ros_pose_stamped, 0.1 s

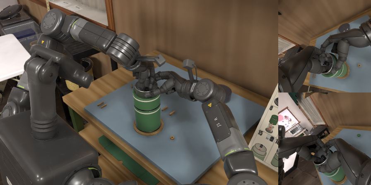R 446 -9 197, -58 72 -38, 78 62 -1, 71, tips 15 5 124, 23 92 126, 7 90 125, -10 43 56, -22 42 51. L 436 1 194, 0 0 -100, -91 -41 0, 4, tips 6 -35 125, 25 -63 126, 7 -45 69, -10 -41 62, -21 -41 56. Base. Camera -84 -587 745, 52 62 -59, 74 -67 -6
right_pose: {position: {x: 0.4459, y: -0.0094, z: 0.1967}, orientation: {x: -0.362, y: -0.748, z: -0.240, w: 0.502}}
right_gripper: {position: 0.0711}
right_thumb: {thumb_x: 0.0152, thumb_y: 0.0049, thumb_z: 0.1244}
right_index: {index_x: 0.0232, index_y: 0.0917, index_z: 0.1257}
right_middle: {middle_x: 0.0065, middle_y: 0.0904, middle_z: 0.1253}
right_ring: {ring_x: -0.0098, ring_y: 0.0432, ring_z: 0.0560}
right_little: {little_x: -0.0220, little_y: 0.0420, little_z: 0.0507}
left_pose: {position: {x: 0.4359, y: 0.0008, z: 0.1940}, orientation: {x: -0.838, y: 0.545, z: 0.001, w: 0.002}}
left_gripper: {position: 0.0042}
left_thumb: {thumb_x: 0.0061, thumb_y: -0.0349, thumb_z: 0.1248}
left_index: {index_x: 0.0247, index_y: -0.0633, index_z: 0.1257}
left_middle: {middle_x: 0.0070, middle_y: -0.0449, middle_z: 0.0693}
left_ring: {ring_x: -0.0098, ring_y: -0.0412, ring_z: 0.0621}
left_little: {little_x: -0.0213, little_y: -0.0407, little_z: 0.0561}
base: {forward: 0.0000, left: 0.0000, turn_left: 0.000}

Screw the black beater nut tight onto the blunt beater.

right_pose: {position: {x: 0.4459, y: -0.0093, z: 0.1966}, orientation: {x: -0.362, y: -0.748, z: -0.239, w: 0.503}}
right_gripper: {position: 0.0562}
right_thumb: {thumb_x: 0.0157, thumb_y: 0.0237, thumb_z: 0.1234}
right_index: {index_x: 0.0217, index_y: 0.0814, index_z: 0.1262}
right_middle: {middle_x: 0.0069, middle_y: 0.0821, middle_z: 0.1248}
right_ring: {ring_x: -0.0099, ring_y: 0.0435, ring_z: 0.0560}
right_little: {little_x: -0.0216, little_y: 0.0420, little_z: 0.0506}
left_pose: {position: {x: 0.4358, y: 0.0005, z: 0.1942}, orientation: {x: -0.838, y: 0.546, z: 0.000, w: 0.002}}
left_gripper: {position: 0.0093}
left_thumb: {thumb_x: 0.0171, thumb_y: -0.0319, thumb_z: 0.1238}
left_index: {index_x: 0.0155, index_y: -0.0661, index_z: 0.1257}
left_middle: {middle_x: 0.0069, middle_y: -0.0449, middle_z: 0.0686}
left_ring: {ring_x: -0.0099, ring_y: -0.0412, ring_z: 0.0618}
left_little: {little_x: -0.0218, little_y: -0.0407, little_z: 0.0562}
base: {forward: 0.0002, left: -0.0001, turn_left: 0.000}
